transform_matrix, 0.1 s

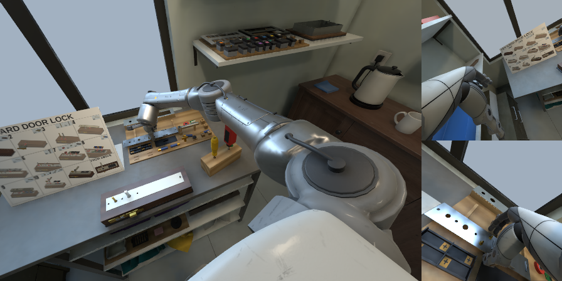R 825 -208 33, 2 -1 -100, 96 -26 3, 57, tips 13 14 134, 26 87 136, 7 87 135, -11 44 71. L 405 514 466, 0 0 -100, -100 0 0, 104, tips 9 10 133, 25 -112 135, 7 -113 135, -11 -113 131. Base. Head -39 46. Camera 118 -49 660, 54 -44 -72, -63 -78 0
right matrix: 0.263 0.964 0.025 0.825 0.965 -0.263 -0.008 -0.208 -0.001 0.026 -1.000 0.033; gripper: 0.057; thumb: 0.013 0.014 0.134; index: 0.026 0.087 0.136; middle: 0.007 0.087 0.135; ring: -0.011 0.044 0.071
left matrix: 0.000 -1.000 -0.002 0.405 -1.000 0.000 -0.002 0.514 0.002 0.002 -1.000 0.466; gripper: 0.104; thumb: 0.009 0.010 0.133; index: 0.025 -0.112 0.135; middle: 0.007 -0.113 0.135; ring: -0.011 -0.113 0.131
base: 0.000 0.000 0.000
head: -0.678 0.800

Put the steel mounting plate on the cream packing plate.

right matrix: 0.263 0.964 0.026 0.828 0.965 -0.263 -0.007 -0.208 0.000 0.027 -1.000 0.033
left matrix: 0.000 -1.000 -0.003 0.405 -1.000 0.000 -0.002 0.514 0.002 0.003 -1.000 0.466
